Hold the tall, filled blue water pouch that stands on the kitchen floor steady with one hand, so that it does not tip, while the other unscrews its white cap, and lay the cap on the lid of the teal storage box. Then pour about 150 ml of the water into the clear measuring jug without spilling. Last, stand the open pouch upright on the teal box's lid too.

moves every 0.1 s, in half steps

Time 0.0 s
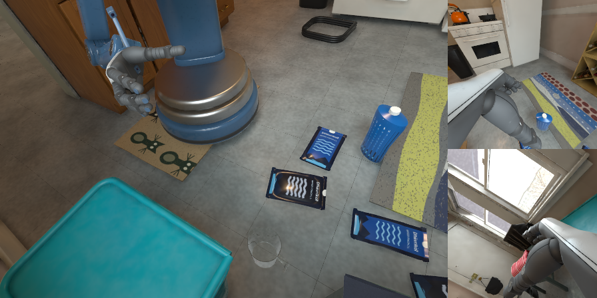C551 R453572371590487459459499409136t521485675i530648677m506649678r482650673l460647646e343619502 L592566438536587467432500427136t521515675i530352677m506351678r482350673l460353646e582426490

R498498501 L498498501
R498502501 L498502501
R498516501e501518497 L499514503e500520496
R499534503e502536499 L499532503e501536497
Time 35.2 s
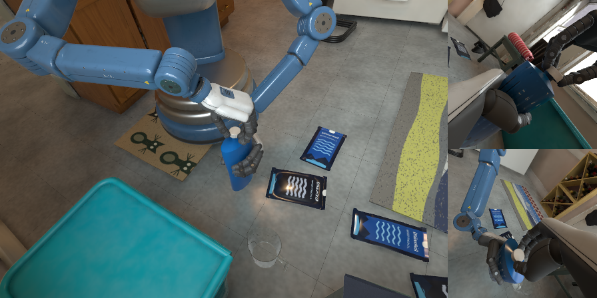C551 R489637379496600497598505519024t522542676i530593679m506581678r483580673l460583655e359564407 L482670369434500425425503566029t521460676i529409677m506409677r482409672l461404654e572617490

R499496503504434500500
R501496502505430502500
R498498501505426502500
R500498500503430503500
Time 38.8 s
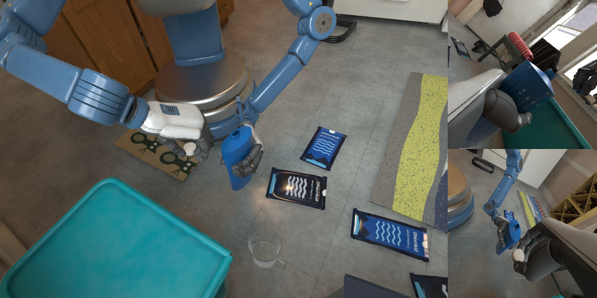C551 R457625354497600500594503534024t521542676i531592679m506581678r483580673l460583655e349559407 L482670369434500425425503566029t522460676i530409677m506409677r482409672l461405654e572617490

R430514450497538499500
R431510452499536498500e449502518
R432508454499536498500e451498517
R431504452497536499500e452498519
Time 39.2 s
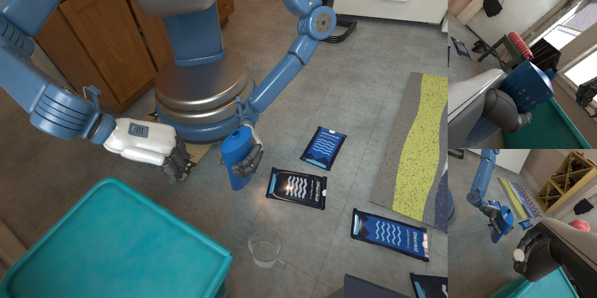C551 R442628343498600501600502507024t521542676i531592679m506581678r483580673l460583655e336559412 L482670369434500425425503566029t522460676i530409677m506409677r482409672l461405654e572617490

R433504453497536499500e459500516
R435500452497536499500e462498517 Lt501467489l500501500
R433500453497538499500e462496517
R434500455497538499500
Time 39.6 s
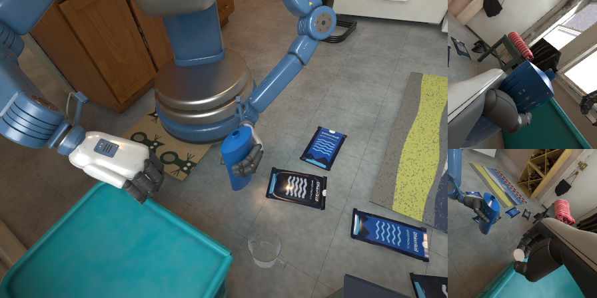C551 R428628333499600501598501479024t521542676i531592679m506581678r483580673l460583655e327558415 L482670369434500425425503566029t521460676i530409677m506409677r482409672l461404654e572617490

R434500455497536499500
R434498455498536501500
R436500454498536501500t506537486i498473490
R436504454497536499500
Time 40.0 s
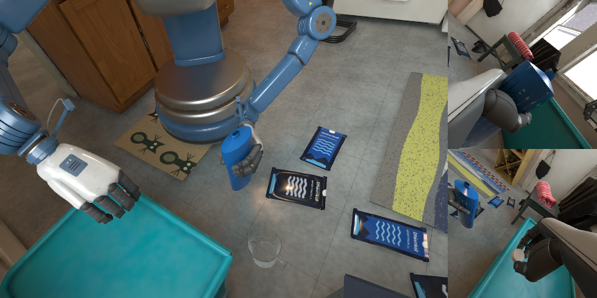C551 R414629322500600501589501454023t521542676i531592679m506581678r483580673l460583655e320557419 L482670369434500425425503566029t521460676i530409677m506409677r482409672l461404654e572617490

R440530458497530499500e487506510
R449560463498524501500
R468574477498514501500
R484568488
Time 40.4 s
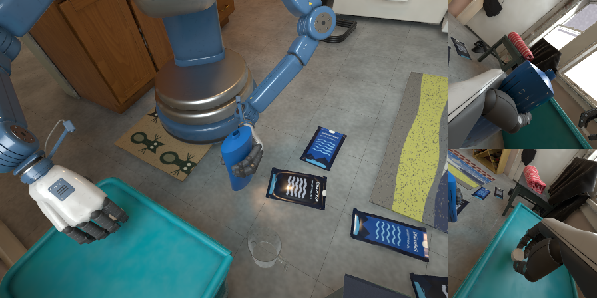C551 R405641315500600501581501441023t522542676i532593679m506580677r483580673l460583655e319561420 L482670369434500425425503566029t521460676i530409677m506409677r482409672l461404654e572617490

R491550495
R496534500t505536487i497471490m501491496
R498516501t505534488i497474491
Rm500492497
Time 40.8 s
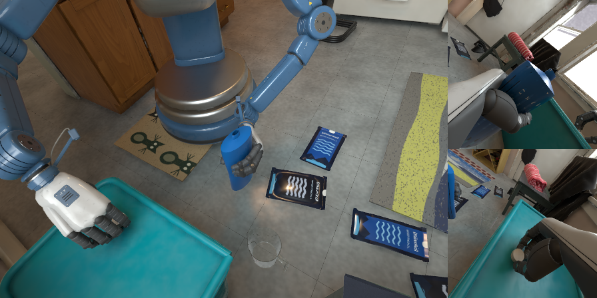C551 R404646315501600500581499441023t522541676i532592678m506580677r483580673l460583655e321565421 L482669370434500425425503566029t521460676i530409677m506409677r482409672l461404654e572617490

Rt505537487i497474491
hold
R496514502t504532489i497477493m501493497
R496508502t501514497i499490498m501497499
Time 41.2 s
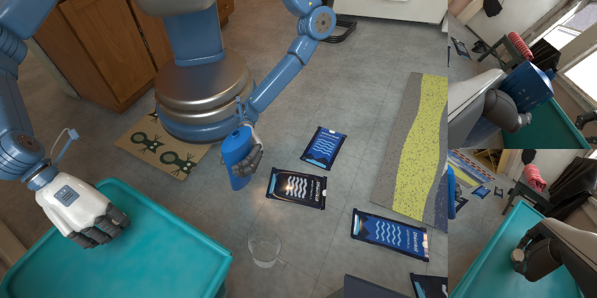C551 R404646315502600500581499441023t522541676i531592678m505579677r483580673l460583655e321565421 L482670370434500425425503566029t521460676i530409677m506409677r482409672l461404654e572617490

R496502502t500499500i501500500m500501500
R497500503i500501500r500501500l500501500
R499500503m500501500r500502500l500502500
Rt500500499i499501500 L498502495503500501500
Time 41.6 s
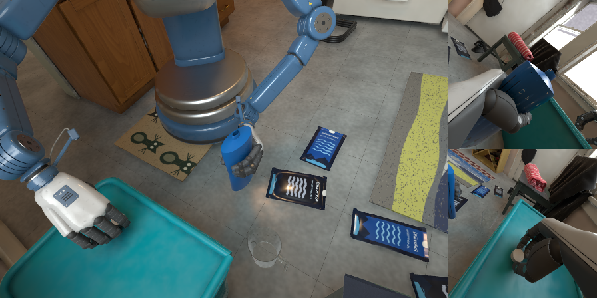C551 R404646314501600500581500441027t522538676i532594679m505581678r483581673l460584655e320565421 L482670369434500425425502566029t521460676i530409677m506409677r482409672l461404654e572617490

Rt500499500i500502500m500502500r500503500l500503500 L494512485506500504500
Rt500496500i500506500m500508500r500507500l500507500 L487524471509500511500
Rt500493500i499510499m500517500r500512500l500511500 L483534457515500513500
R501490502t500491500i498515499m500519499r500511499l500517500 L480540445518500516500
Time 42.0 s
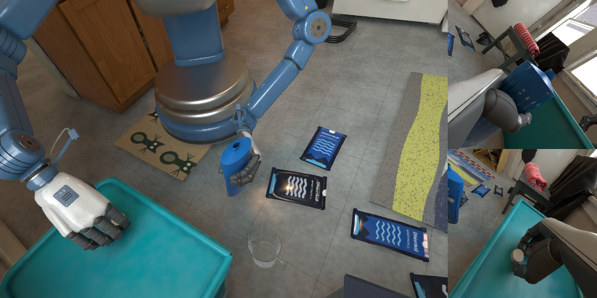C551 R404646314500600500581500441042t522533676i531600678m505593678r483590673l460593655e320564421 L479676362434499425426491566029t521460676i530409677m506409677r482409672l461404654e568619487

R501476502t500491500i498518499m500517500r500513500l500518500e500486496 L481544441521498517500
R501458502t500491500i499513500m500512500r500514500l501516500e499478492 L478548440521498519500
R501442502i500505501m500508501r500515500l501510500e495472493 L477548438521498519500
R496428506497500499500i500498501 L477548438523498518500
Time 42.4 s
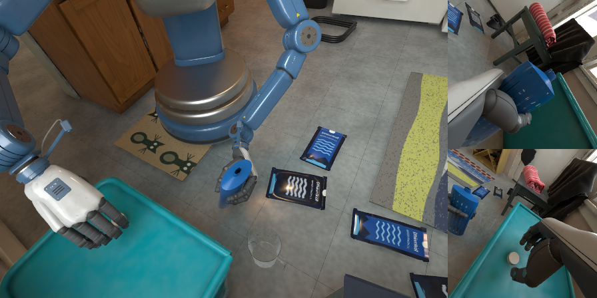C551 R404637315500600500581500441067t522523676i530615678m505608678r482608673l461612655e318560420 L474687349434499425429471563029t521460676i530409677m506409677r482409672l461404654e557623479

R491418510495502498500t500499500i500496500l500502500 L478550440524498520500
R475424522489506496500i500496500 L481548441523498518500
R460434537482508495500i500497500 L481546443525500517500
R442454552476510491500 L485538450523500518500
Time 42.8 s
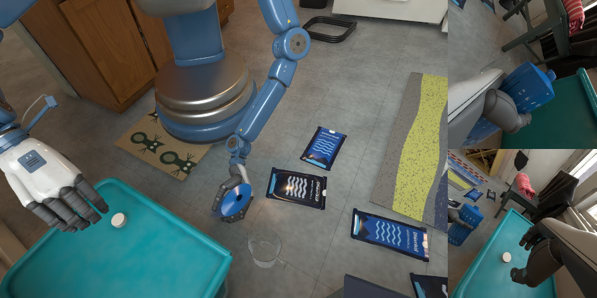C551 R397621320503599488578491438065t522523676i530610678m505609678r482610672l461613655e306554427 L470698336434499425435451558029t521460676i530409677m506409677r482409672l461403654e546624471

R437468560473512488500 L489534459524498520500
R434478564473514488500 L496526471524498520500
R434480564471514489500 L502518480523498518500
R435482561471512489500 L506514489523500518500
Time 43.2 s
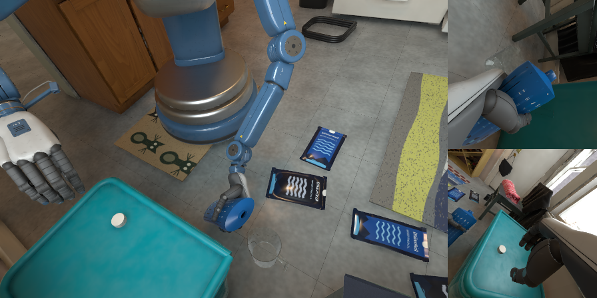C551 R384616331508594466569470435065t522523676i530609678m505609678r482610672l461613655e285554449 L469704331434500425443434549029t520460676i530409677m506409677r482409672l461403655e541624466

R437484560473512488500 L506508493522500521500
R442484556475512489500e449504592 L507506495520500520500
R448486551477510493500e459500581 L502506499518500516500
R456488545480508494500e469504573 L502506499517500514500
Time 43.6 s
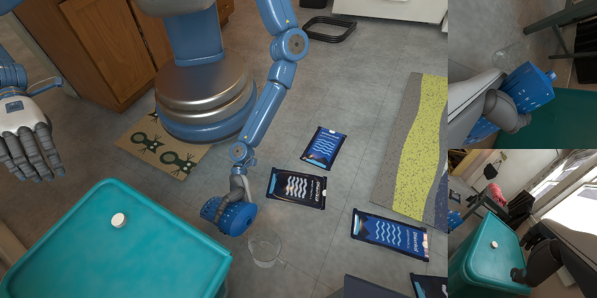C551 R372612341512585448561453436065t522523676i530609678m505609678r482610672l461613655e273555470 L469705330434500425454421540029t520460676i530409677m506409677r482409672l462403655e543623465

R463490540482508495500e476508565 L503504501517500514500
R467492534484508494500e483510556 L503504501516502517500
R472494530487506495500 L500502500517502519500
R475496524489504496500 L500504500520500520500
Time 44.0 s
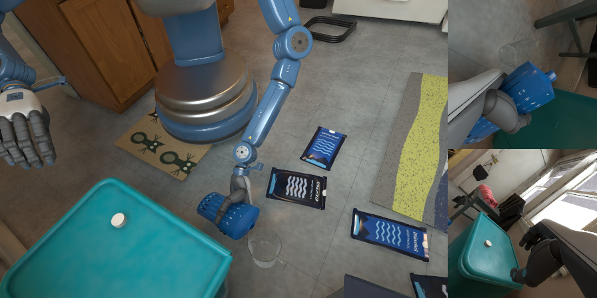C551 R365609347513578438556443439065t522523676i530609678m505609678r482610672l461613655e268557484 L469706330434500425464412531029t520460676i530409677m506409677r482408672l462403655e546620463

R482496519492504497500 L502502499520500520500
L503502501520502522500
L500500500520502522500
L499500503519502518500t503468490i499518494
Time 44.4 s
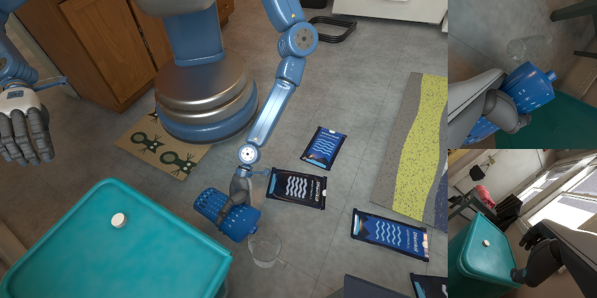C551 R363609349513576436554441440065t522523676i530609678m505609678r482610672l461613655e268559488 L470707330434499425479404519029t520460676i530409677m506409677r482408672l462403655e549616458

L497498503515502513500
L499498503511500510500
L498496501508500508500
hold
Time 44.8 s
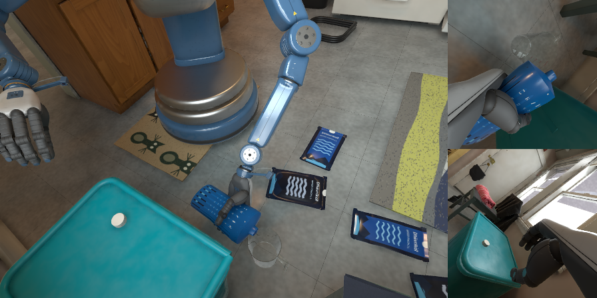C551 R363609349512576436554441440065t522523676i530609678m505609678r482610672l461613655e268559488 L469707330434499425485402514029t520460676i529409677m506409677r482408672l462403655e550613456

L500498500505502502500
hold
hold
Lt504468490l499503500
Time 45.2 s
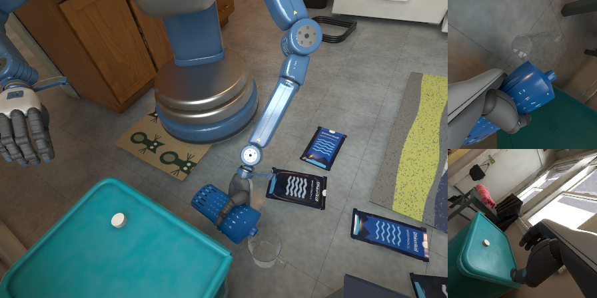C551 R363609349512576436554441440065t522523676i530609678m505609678r482610672l461613655e268559488 L469707330434500425485402513029t520460676i529409677m506409677r482408672l462403655e551612454

hold
hold
L501498502
hold
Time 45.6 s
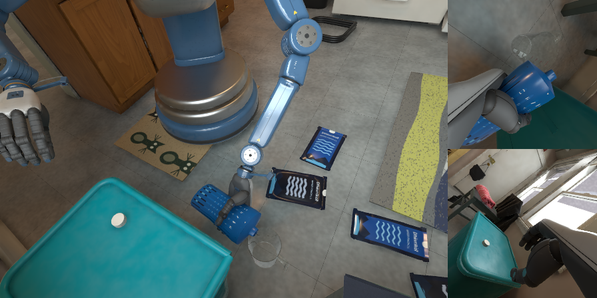C551 R363609349512576436554441440065t522523676i530609678m505609678r482610672l461613655e268559488 L469708330434500425485402513029t521460676i529409677m506409677r482409672l461403655e551612454

hold
hold
L501496502504500505500
L501496502508500508500
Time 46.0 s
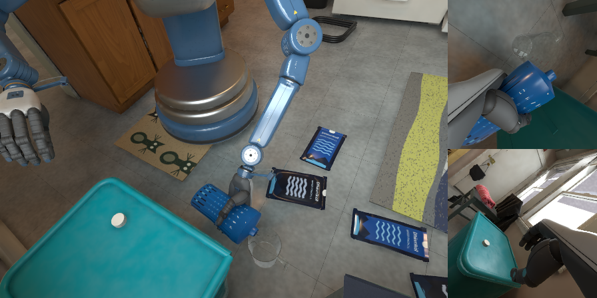C551 R363609349512576436554441440065t522523676i530609678m505609678r482610672l461613655e268559488 L469707330434500425487402512029t521460676i529409677m506409677r482409672l461403655e551612454

L501498502508500509500
L499498503508500509500
L499498503508500508500
L500494500508500508500
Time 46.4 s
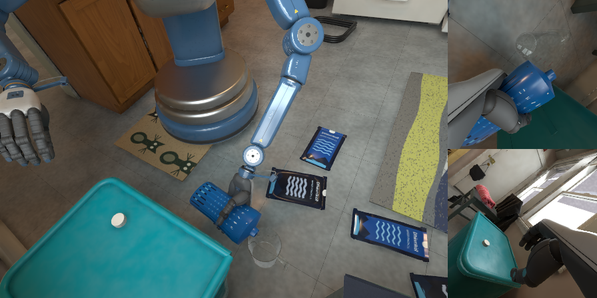C551 R363609349512576436554441440065t522523676i530609678m505609678r482610672l461613655e268559488 L469708331434500425492401507029t521460676i529409677m506409677r482409672l461403655e551610453

L501496502508500508500
L501494502508500508500
L501494502507502506500
L500494500506502504500t504462486i499522493m500511496r500503499
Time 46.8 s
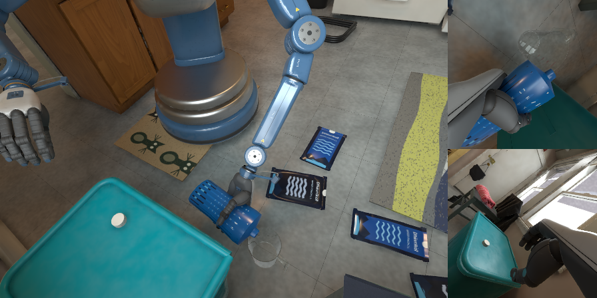C551 R363609349512576436554441440065t522523676i530609678m505609678r482610672l461613655e268559488 L469707331434500425497400503029t521459676i529409677m506409677r482409672l461404655e552608451

L500496500503500503500
L500494500503500503500
L501496502503500503500
L502492499503500503500
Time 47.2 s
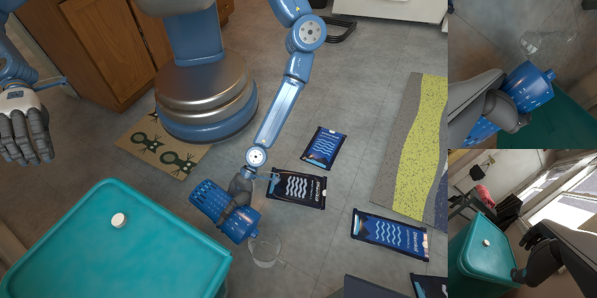C551 R363609349512576436554441440065t522523676i530609678m505609678r482610672l461613655e268559488 L469707331434499425499400502029t522459676i529408678m506409677r482409672l461404655e553607451

L501496502503500503500
L502494499503500503500
L501496502503500503500
L500494500503500503500
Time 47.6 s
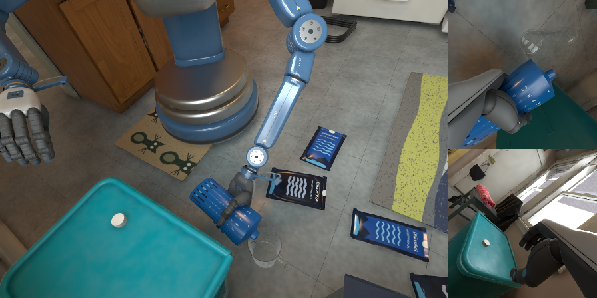C551 R363609349512576436554441440065t522523676i530609678m505609678r482610672l461613655e268559488 L470706331434499425501400500029t522458675i529408678m506409677r482409672l461404655e553606450

L500494500503500503500
L502494499503500503500
hold
hold
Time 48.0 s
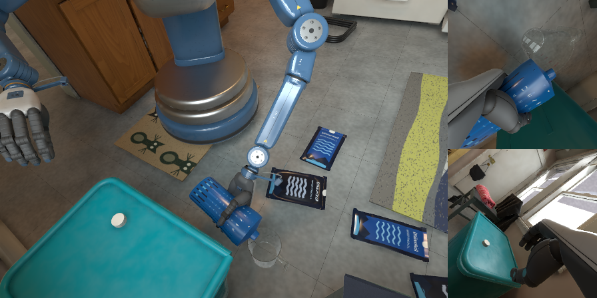C551 R363609349512576436554441440065t522523676i530609678m505609678r482610672l461613655e268559488 L470706331434499425503400498029t522458675i529408678m506409677r482409672l461405655e554606449

hold
hold
hold
hold
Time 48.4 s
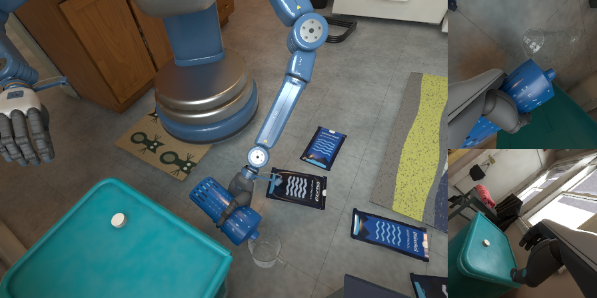C551 R363609349512576436554441440065t522523676i530609678m505609678r482610672l461613655e268559488 L470706331434499425503400498029t522458675i529408678m506409677r482409672l461405655e554606449

L500494500
L500494500503500501500
L500494500
L501494502503500501500
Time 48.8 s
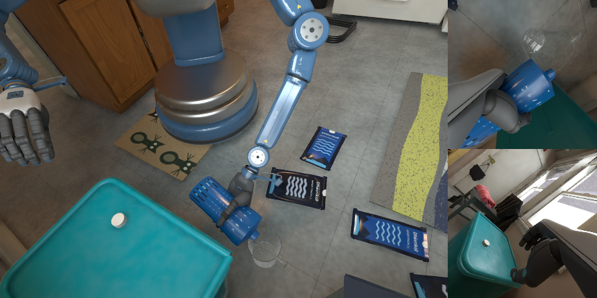C551 R363609349512576436554441440065t522523676i530609678m505609678r482610672l461613655e268559488 L470705331434499425504400497029t522458675i529408678m506409677r482409672l461405655e554605449

L501494502503500503500
L502494499
L500494500503502501500
hold
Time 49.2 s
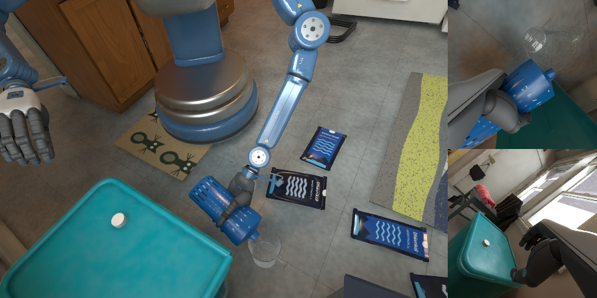C551 R363609349512576436554441440065t522523676i530609678m505609678r482610672l461613655e268559488 L470705330434499425506400495029t522458675i529408678m506409677r482409672l461405655e554604448

hold
hold
hold
hold
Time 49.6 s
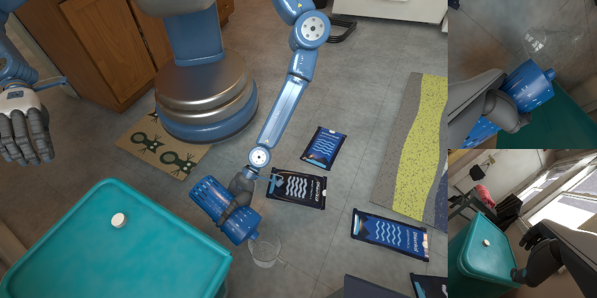C551 R363609349512576436554441440065t522523676i530609678m505609678r482610672l461613655e268559488 L470705331434500425506400495029t523458675i529408678m506409677r482409672l461405655e555603448

hold
Lt503462486i500524493m500512496l500502500
L500494500501500502500
L502494499
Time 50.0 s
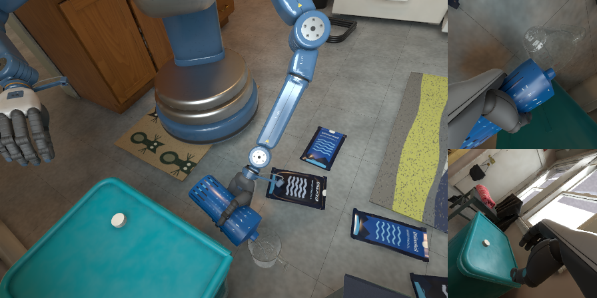C551 R363609349512576436554441440065t522523676i530609678m505609678r482610672l461613655e268559488 L470704330434499425507400495028t523458676i529407678m505410678r482410672l461406655e555603448

L503494501503500501500
L501494502503500503500
L500492500503500503500
hold
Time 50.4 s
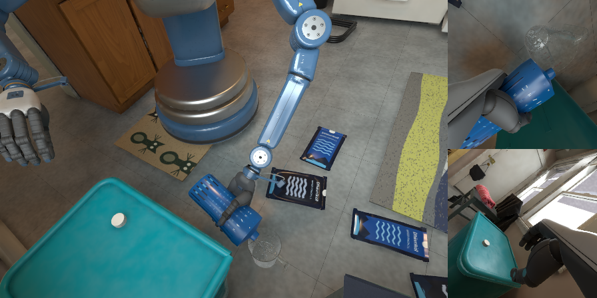C551 R363609349512576436554441440065t522523676i530609678m505609678r482610672l461613655e268559488 L470704330434499425509401493028t523458676i529407678m505410678r482410672l461406655e555603447

hold
hold
hold
hold
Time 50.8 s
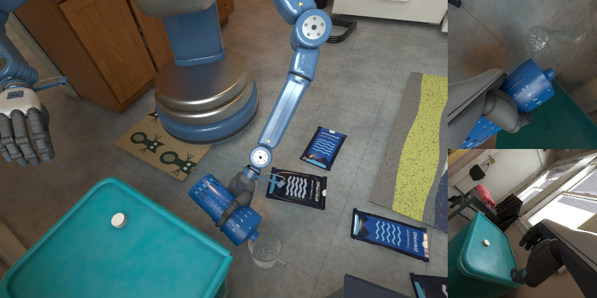C551 R363609349512576436554441440065t522523676i530609678m505609678r482610672l461613655e268559488 L470704330434499425509401493028t523458676i529407678m505410678r482410672l461406655e555602447

hold
hold
hold
L500496500503500501500
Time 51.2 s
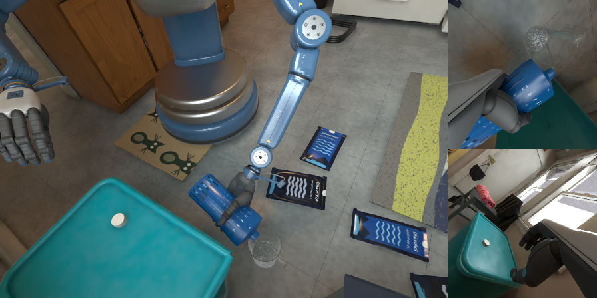C551 R363609349512576436554441440065t522523676i530609678m505609678r482610672l461613655e268559488 L470704330434499425509401493028t523458676i529407678m505410678r482410672l461406655e555602447

L502494499503500503500
L502492499
L501494502503500501500
L500494500503500503500
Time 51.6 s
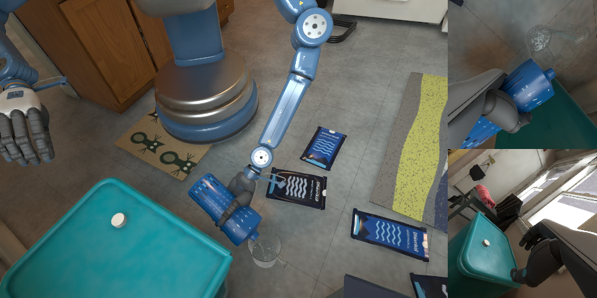C551 R363609349512576436554441440065t522523676i530609678m505609678r482610672l461613655e268559488 L470703330434500425512401490028t523458676i529407678m505410678r482410672l461406655e556601446

hold
hold
hold
hold
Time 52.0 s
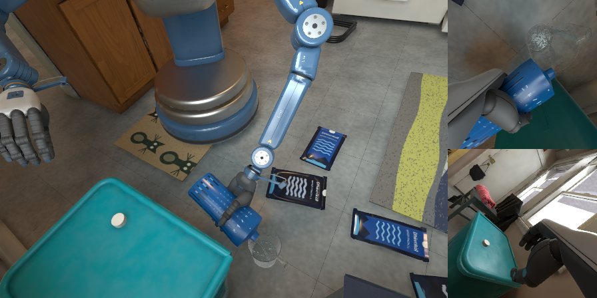C551 R363609349512576436554441440065t522523676i530609678m505609678r482610672l461613655e268559488 L470703330434499425513401490028t523458676i529407678m505410678r482410672l461406655e556601446

hold
hold
L501496502500500500500
L501494502501500502500
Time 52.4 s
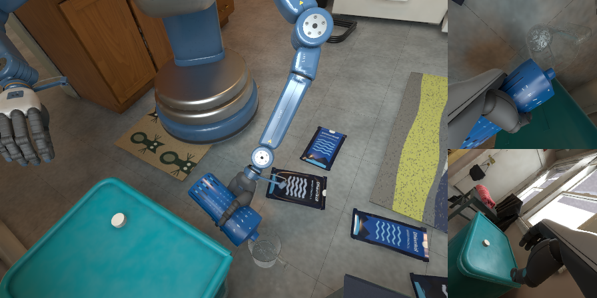C551 R363609349512576436554441440065t522523676i530609678m505609678r482610672l461613655e268559488 L470703330434499425513401490028t523458676i529407678m505410678r482410672l461406655e556601446

L502494499503500501500
L502494499503500501500
L502494499503500503500
L501496502
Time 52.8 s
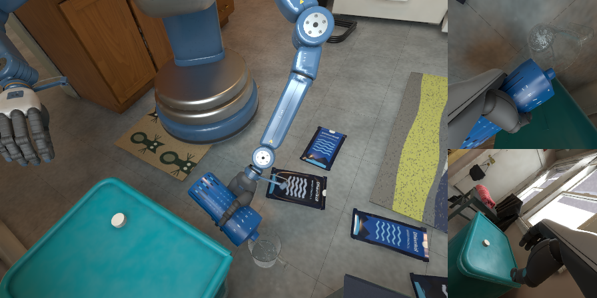C551 R363609349512576436554441440065t522523676i530609678m505609678r482610672l461613655e268559488 L470702330434499425515402487028t523458676i529407678m505410678r482410672l461406655e556600445

hold
L501498502500500500500
hold
hold
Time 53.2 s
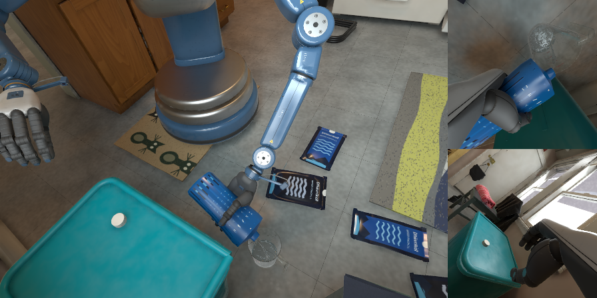C551 R363609349512576436554441440065t522523676i530609678m505609678r482610672l461613655e268559488 L470702330434499425516402487028t523458676i530407678m505410678r482410672l461406655e556600445

hold
hold
hold
L499506503492500491500
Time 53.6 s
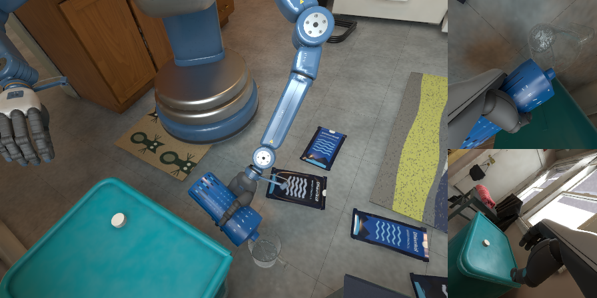C551 R363609349512576436554441440065t522523676i530609678m505609678r482610672l461613655e268559488 L470702330434499425515402488028t523458676i530408678m505410678r482410672l461406655e556600445

L495514504483500481500
L493518505481500476500
L495516504481500476500
L499514503481498478500
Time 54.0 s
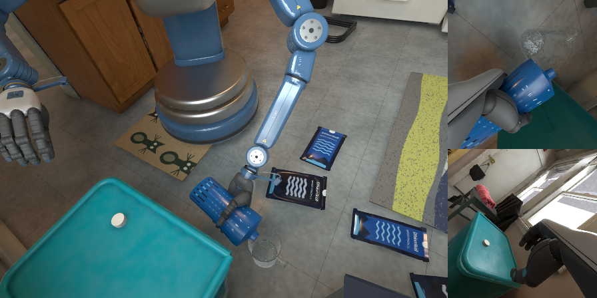C551 R363609349512576436554441440065t522523676i530609678m505609678r482610672l461613655e268559488 L469707331433500426498400502028t523458676i530408678m505410678r482410672l461406655e554605449

L501512502482498479500
L501504502487498486500
hold
hold
